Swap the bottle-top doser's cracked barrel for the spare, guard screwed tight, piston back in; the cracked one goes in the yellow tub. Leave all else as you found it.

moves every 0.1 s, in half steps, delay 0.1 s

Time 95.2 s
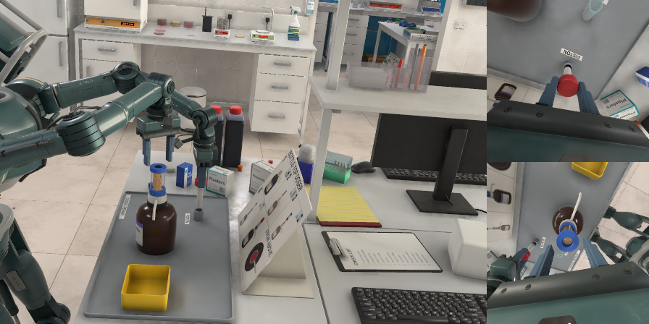C523 R453661600500600500420500440057e421617534 L481694643500600500481500598037e417623679

R500534500 L500528500e504522506
R500524500 L500532500e506526506
R500514500 L500534500
L500530500
L500522500
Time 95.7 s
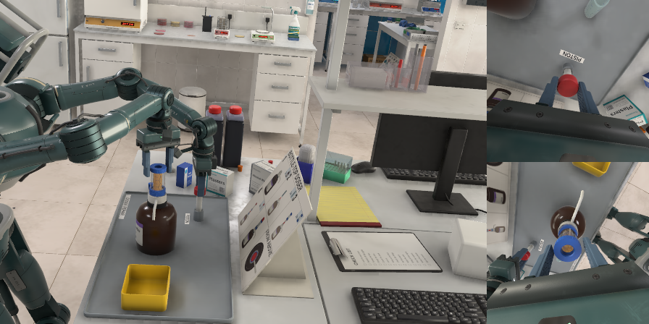C523 R453668600500600500420500440057e422620533 L481702644500600500481500598037e418628680

R500498500 L498514500
L500506500
hold
hold
R500500500500500500479 L500504500500500500516
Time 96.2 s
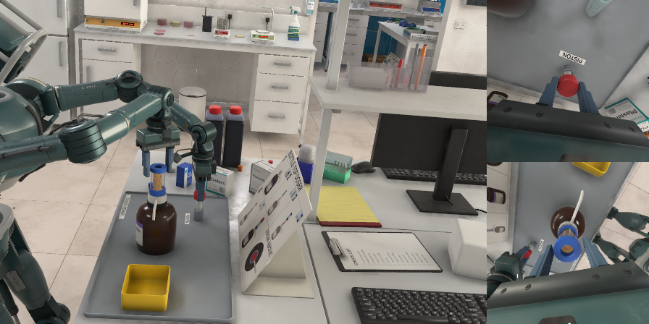C523 R453668600500600500420500440057e422620533 L481705643500600500481500598037e419630679

hold
hold
hold
L500496500
R500504500 L500482500
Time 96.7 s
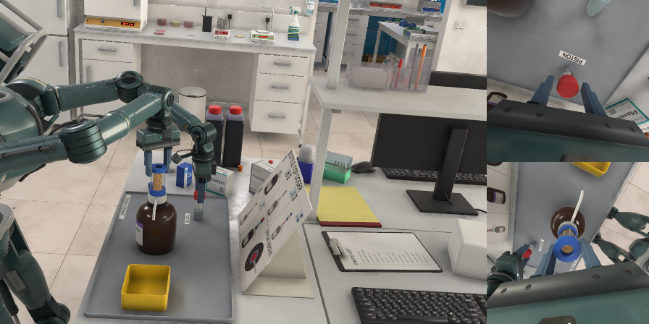C523 R453668600500600500420500440044e422620532 L481705643500600500481500598053e419630679

R500506500500492500500 L500466500
R500508500500454500500 L500460500
R500508500498418500500 L500468500
R502508500498436500500 L502482500
R502508500500472500500
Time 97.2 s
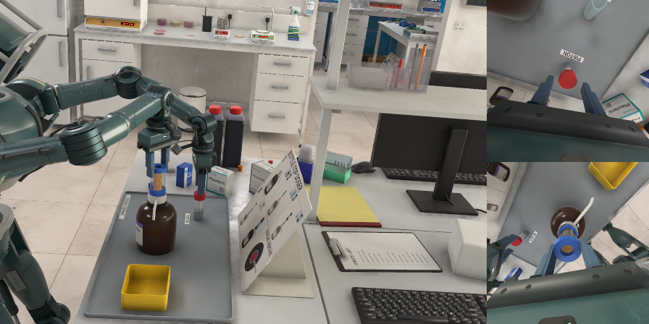C523 R453668600500600500446500416044e422621532 L481697643500600500481500598053e418627680

hold
hold
hold
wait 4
R502508502498452500500
R502506502498404500500 L502502500
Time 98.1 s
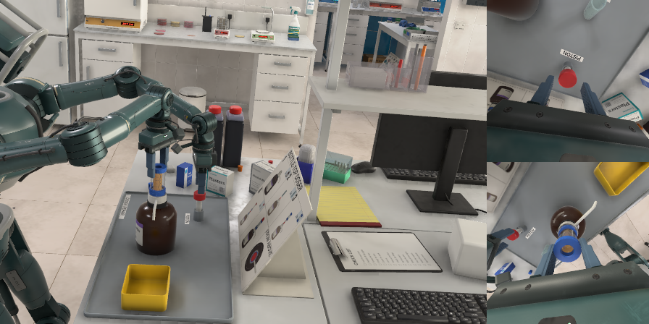C523 R453668600500600500454500411044e423622532 L481697643500600500481500598053e418627680

R502506502498386500500
R502506502498384500500
R502506502498384500500
R502506502498384500500
R502506502498382500500
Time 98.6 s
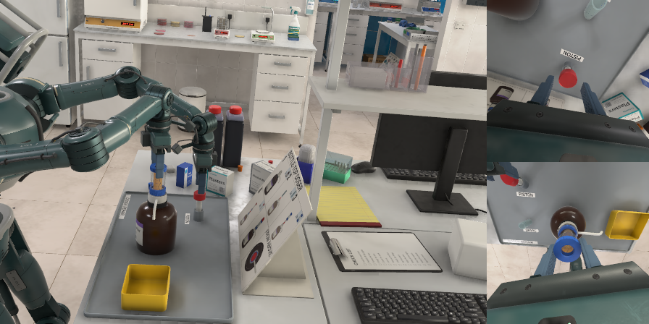C523 R453668600500600500554500416044e424626532 L481697643500600500481500598053e418627680

R502506504498382498500
R500506504500382498500
R500506504500382500500
R500506504500382500500
R500506504500382498500 L500500502
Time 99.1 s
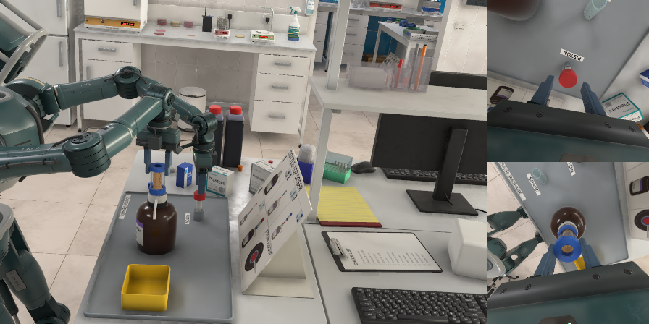C523 R454668600500600500600500507044e424629533 L482697643500600500481500598053e418627680

R498506504500382498500
R498506504500382498500
R498506504500382500500e498490500
R498506502500382500500
R498504502500382500500
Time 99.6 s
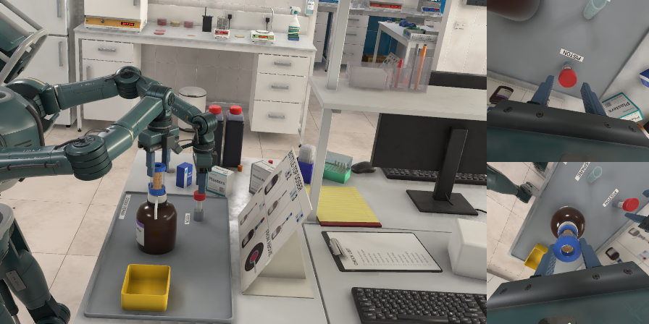C523 R454668600500600500551500586044e425629533 L482697644500600500481500598053e418627680

R498504502500382500500
R498504502500384500500
R496504500500382500500
R496504500500382500500
R498504500500390502500
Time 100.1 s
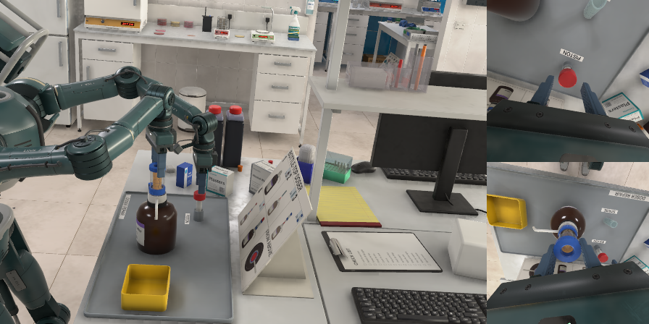C523 R454668600500600500450500586044e425630534 L482697644500600500481500598053e418627680

R498504500500432502500
R498504498500474502500
hold
hold
R500500500500500500500
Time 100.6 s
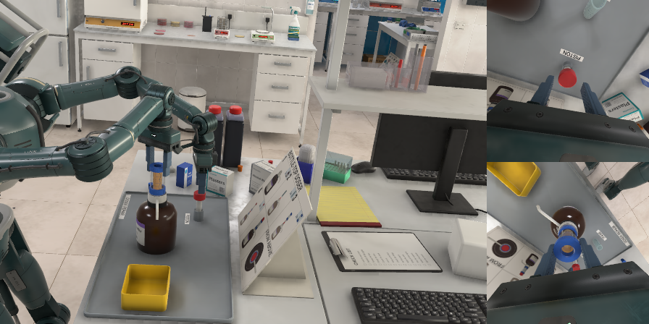C523 R454668600500600500413500550044e425631534 L482697644500600500481500598053e418627680

hold
hold
hold
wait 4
R500500500500500500510
R498502498500502500509
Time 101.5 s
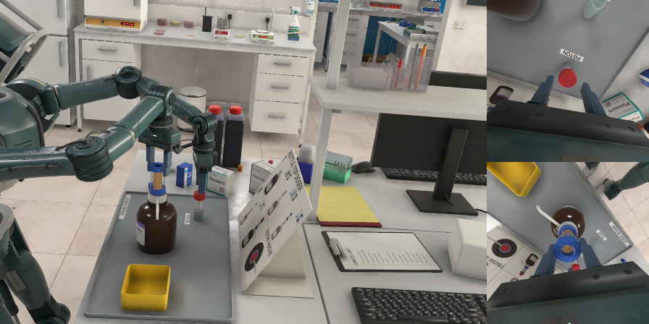C523 R454668601500600499413500549044e425631534 L482697644500600500481500598053e418627680

R496502496502512500500
R496502498502550500500e496484492
R498502500500594500500e492472492
R500500500500616500500
R502500500502618500500
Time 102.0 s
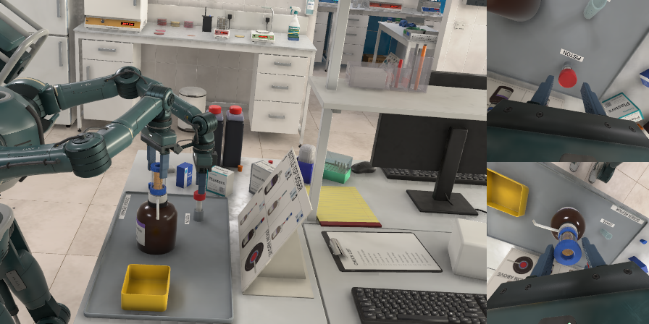C523 R453668600500600500455500589053e424628533 L481697644500600500481500598053e418627680

R502500500502618500500
R500500500500618500500
R500500500500618500500
R500500500500618500500e494482498
R500500500502618500500
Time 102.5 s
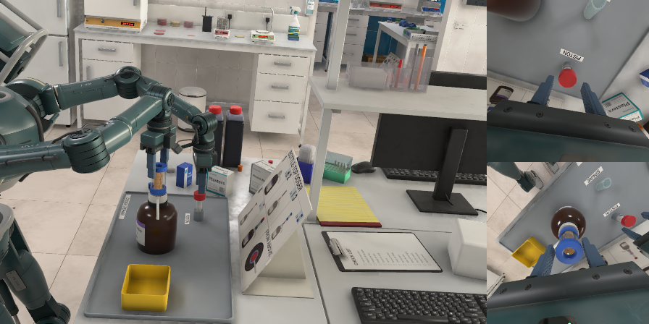C523 R453668600500600500549500587053e424626533 L482697644500600500481500598053e418627680

R500498500502620500500
R500500500500620500500
R500500500500620500500
R500500500500618500500
R500500500500618500500
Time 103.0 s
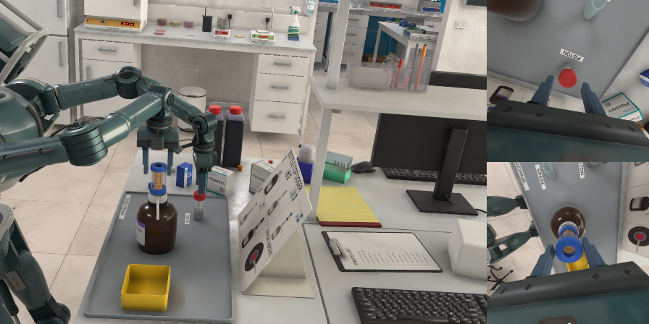C523 R453668600500600500600500495053e422622533 L482697644500600500481500598053e418627680

R500500500500620498500e492478500
R500500500502618498500
R500500500502618500500
R500500500502620500500
R500500500500618500500
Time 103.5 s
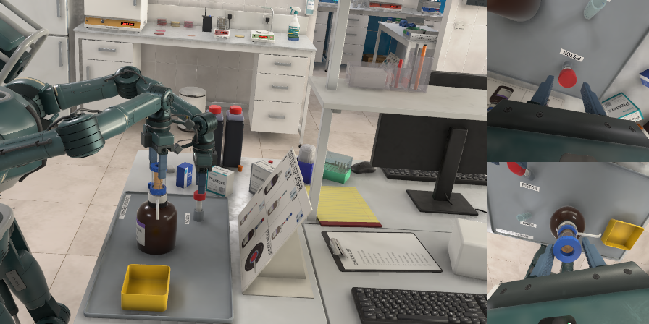C523 R453668600500600500530500405053e421616533 L482697644500600500481500598053e418627680

R500500500500618500500
R500500500502620500500
R500500500502610500500
R500500500500570500500
R500498500500526500500
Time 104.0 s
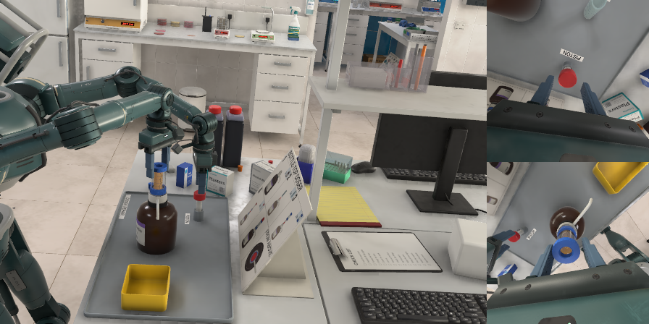C523 R453668600500600500440500420053e419612534 L482697644500600500481500598053e418627680

R500500500500504500500
hold
R500500500500498500488
hold
R500500500500488500500
R498500498498448500500
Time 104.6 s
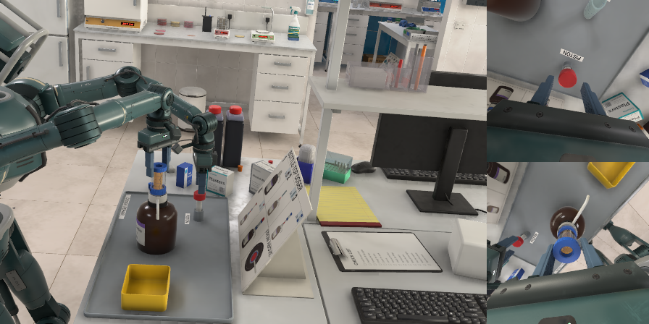C523 R453668600500600500438500421044e419612534 L482697644500600500481500598053e418627680

R498500498498406500500
R498500498498386500496
R498500498498380500500
R498500498498380500500
R498500498498380500500
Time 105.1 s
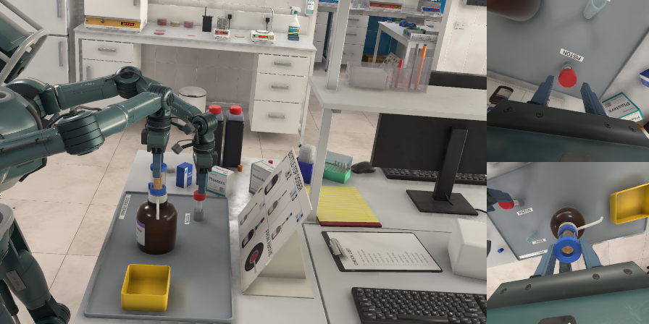C523 R454668601501600500513500401044e421616533 L482697644500600500481500598053e418627680

R498500498498380500500
R498500498498380500500
R498500498498380500500
R498500498498378500500
R498500500498380500500
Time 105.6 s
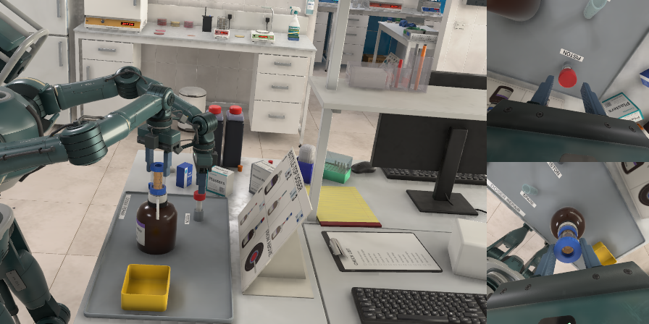C523 R454668600500600501597500477044e423623532 L482697644500600500481500598053e418627680

R496500500498380498500e504510502
R496500500498378498500
R498502500498380500500
R498502500498380500500
R498502500498380500500
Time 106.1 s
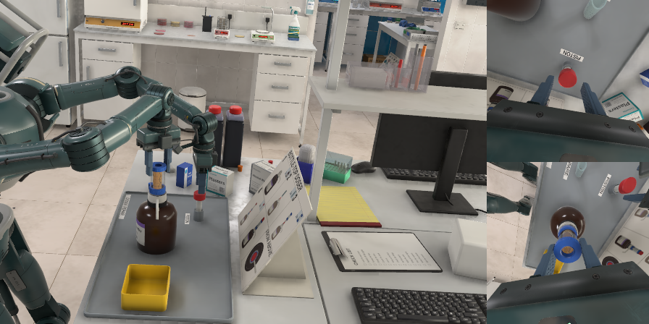C523 R454668600500600501565500576044e424626533 L482697644500600500481500598053e418627680

R496502498498380500500
R496502498498380500500
R496502498498378502500
R498502498498378502500
R498502498498380500500e502502504
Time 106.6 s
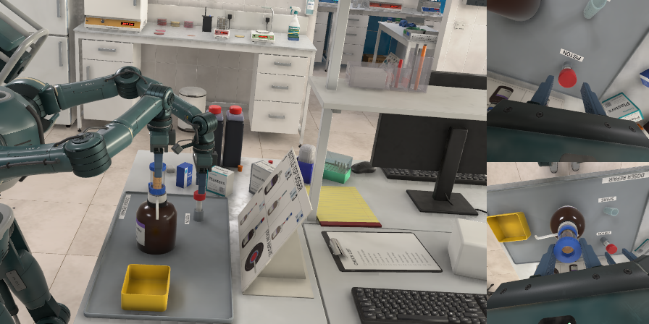C523 R453668600500600501472499596044e424628533 L482697644500600500481500598053e418627680

R498502498498388500500
R498502498498428500500
hold
hold
hold
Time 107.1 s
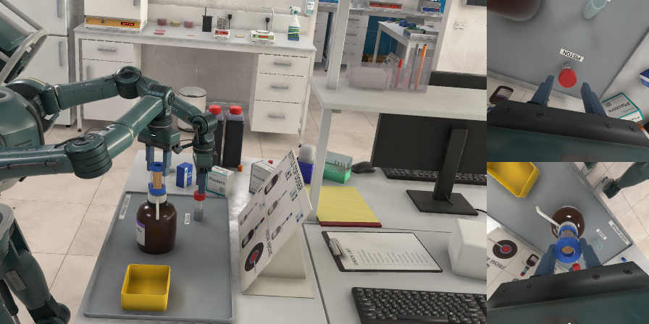C523 R453667601500600500414500551044e425629533 L482697644500600500481500598053e418627680

R500500500500500500500
hold
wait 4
R500500500
hold
hold
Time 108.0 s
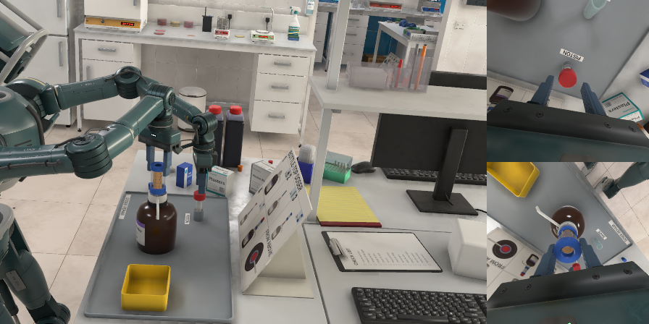C523 R454668601499600500414499551044e425629534 L482697644500600500481500598053e418627680

hold
R496500496500500500510
R494502496500510500509
R496502496500550500500
R500500498500592500500
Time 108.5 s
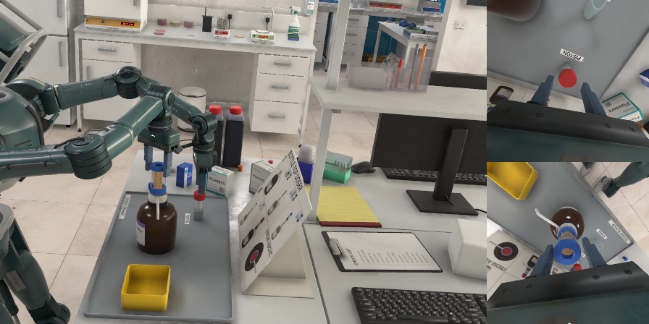C523 R453668600499600500423499564054e425629533 L481697644500600500481500598053e418627680

R502500500500612500500
R500500500500616500500
R500500500500618500500
R500500500500618500500
R500500500500618500500
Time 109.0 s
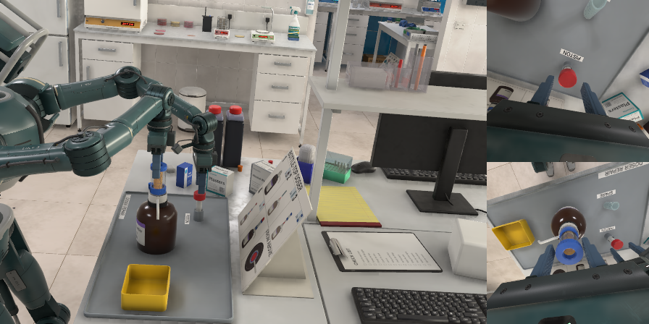C523 R453668600499600500519500598053e424627533 L482697644500600500481500598053e418627680

R500500500500616498500e496482500
R500500500502616498500
R500498500502616500500
R500500500502618500500
R500500502502618500500
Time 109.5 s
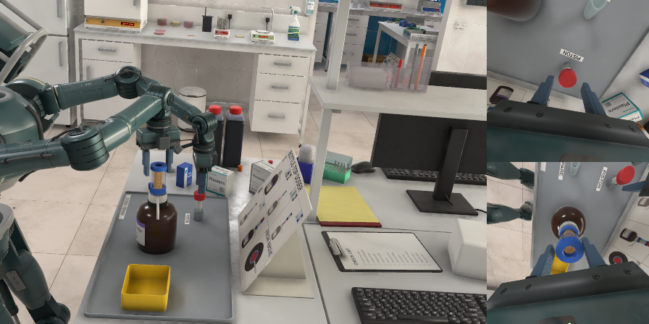C523 R453668600500600500592500540053e423624532 L482697644500600500481500598053e418627680

R500500500500618500500
R500500500500616500500e494480502
R500500500500616500500
R500500500502618500500
R500500500502618500500
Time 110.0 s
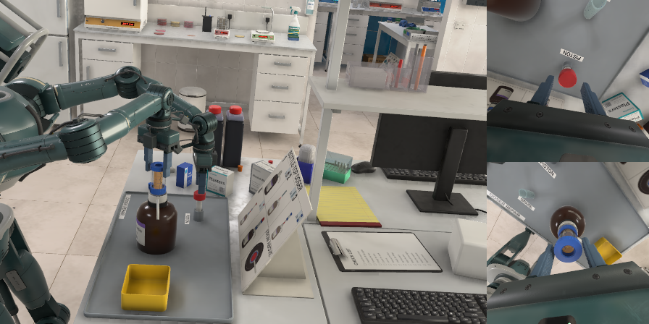C523 R453668600500600500578500437053e422620533 L482697644500600500481500598053e418627680

R500500500500616500500
R500500500500616500500
R500498500500618500500e490476504
R500500500500618500500
R500500500500610498500
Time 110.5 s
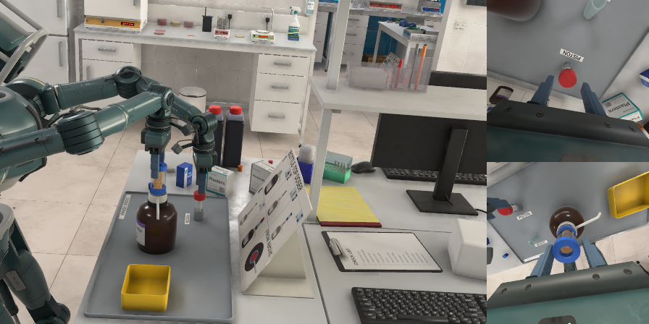C523 R453668600500600499481499402053e420616533 L482697644500600500481500598053e418627680

R500500500500570498500 L500500500
hold
hold
hold
R500500500502498500487
R500500500502488500500
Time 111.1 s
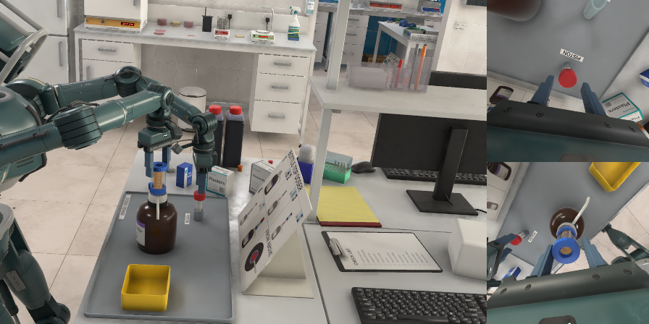C523 R453668600500600499443500418053e419613534 L482697644500600500481500598053e418627680

R500500500500450500500
R500500498498408502500
R498500498498386502500
R498500496498380500500
R498500496498380500500
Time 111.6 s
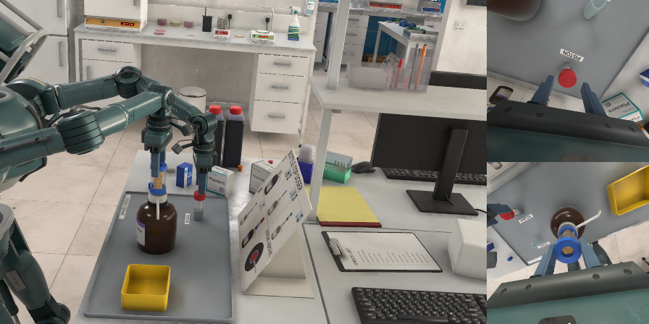C523 R454668601500600500495500400044e421616533 L482697644500600500481500598053e418627680

R498500498498380500500
R498500498498380500500
R498500498498380500500
R498500498498382500500e504510500
R498500498498380500500
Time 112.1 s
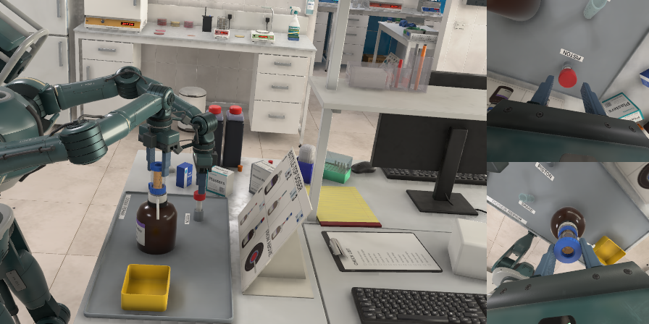C523 R453668600500600501586500450044e422621533 L482697644500600500481500598053e418627680

R498500498498380498500
R498500498498380498500
R498500498498380500500
R498502500498382500500
R498502500498382500500
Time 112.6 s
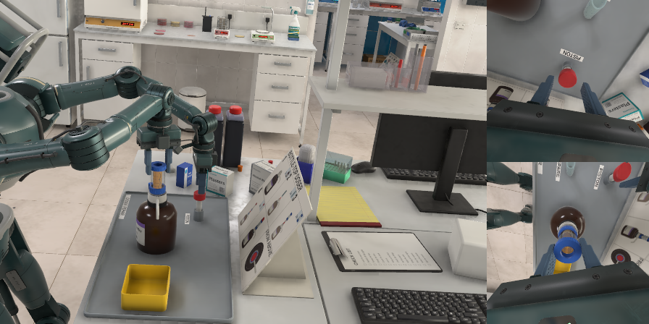C523 R454667600500600501584500554044e423624533 L482697644500600500481500598053e418627680

R498502498498382500500
R496502498498382500500
R496502498498380500500
R498502498498380502500
R498502498498382502500
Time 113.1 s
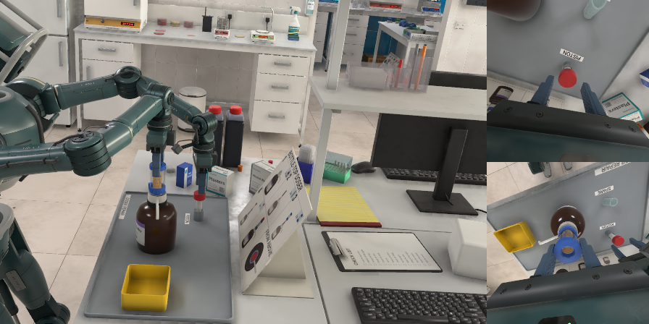C523 R453667600500600501481499598044e424628533 L482697644500600500481500598053e418627680

R498502498498382500500
R498502498498388500500
R498502498498430500500
R498502496498474500500
hold
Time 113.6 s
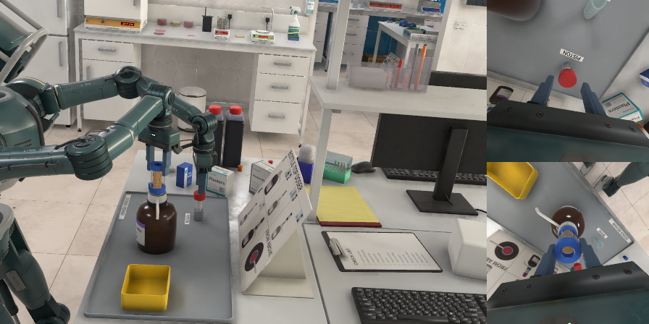C523 R453667601500600500414500552044e425630534 L482697644500600500481500598053e418627680

hold
R500500500500500500500
hold
hold
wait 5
R500500500500504500510
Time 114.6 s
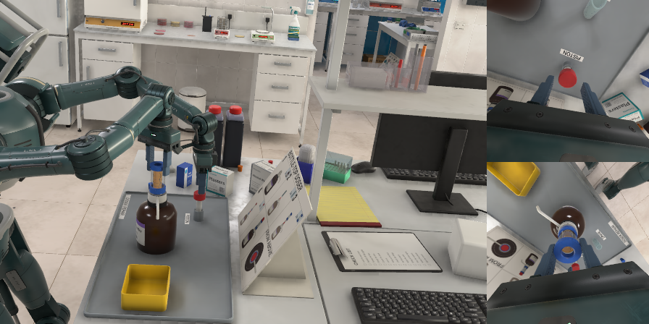C523 R454667601500600500413500550044e425630534 L482697644500600500481500598053e418627680

R498500498500524500509
R498502496500550500500
R500502496500582500500
R500500498500608500500
R500500500500618500500
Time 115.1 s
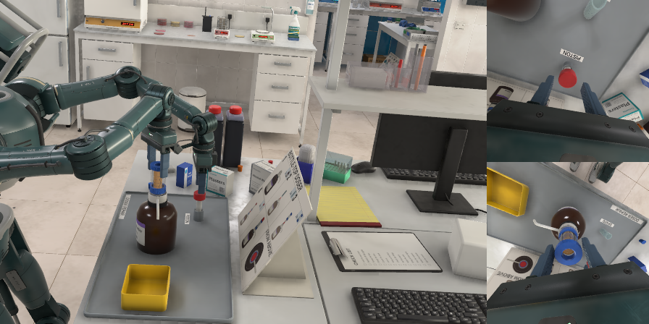C523 R453668600500600500445500583053e425630533 L482697644500600500481500598053e418627680

R500500500500620500500
R500500500502620500500
R500500500502622500500
R500500500500622500500
R500500500500622500500e496482500
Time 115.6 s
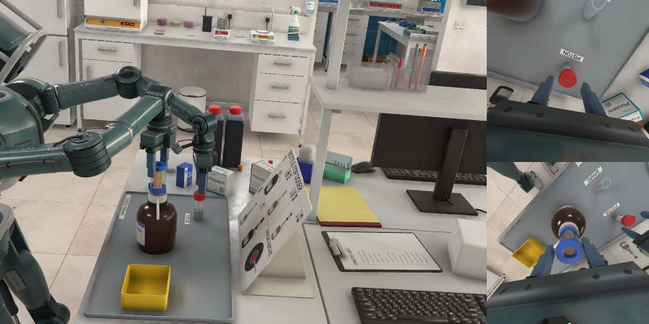C523 R453668600500600500551500586053e424628533 L481697644500600500481500598053e418627680

R500500502500620500500
R500498500502622500500
R500500500502620500500
R500500498500622500500
R500500500500620500500
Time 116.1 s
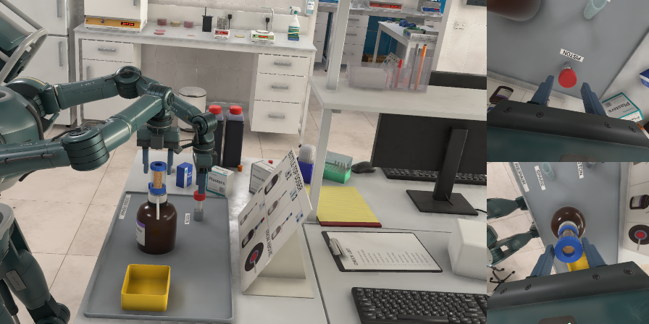C523 R453668600500600500600500492053e423624532 L482697644500600500481500598053e418627680

R500500502500622498500
R500500500500620500500
R500500500502622500500e492478500
R500500500502622500500
R500498500500620500500
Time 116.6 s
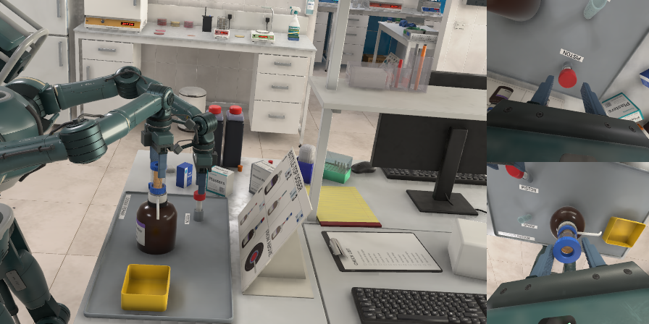C523 R453668600500600500536500407053e422620533 L481697644500600500481500598053e418627680

R500500500500620500500
R500500500500612500500
R500500500500572500500
R500500500500526500500
R500500500500504500500
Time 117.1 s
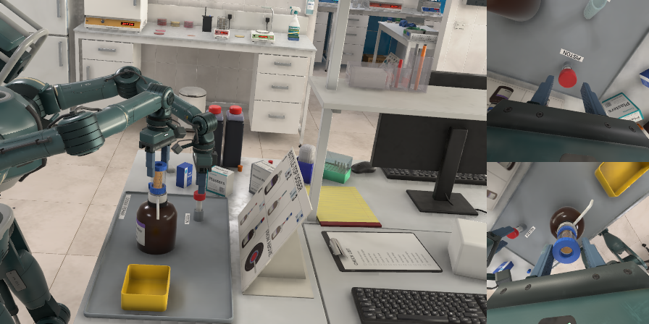C523 R453667600500600500451500413053e421616533 L481697644500600500481500598053e418627680

hold
R500500500500498500487
R500500498500488500500
R500500498500472500500
R500500498500434500500
R498500498500398500500
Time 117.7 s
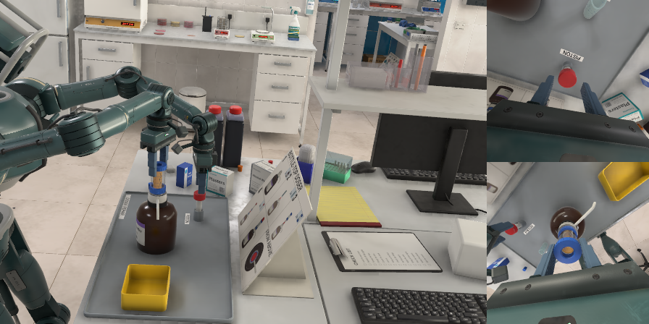C523 R453667600500600500474500403044e421617533 L482697644500600500481500598053e418627680

R498500498498382500495
R498500498498378500500
R498500498498378500500
R498500498498376500500
R498500498498376500500
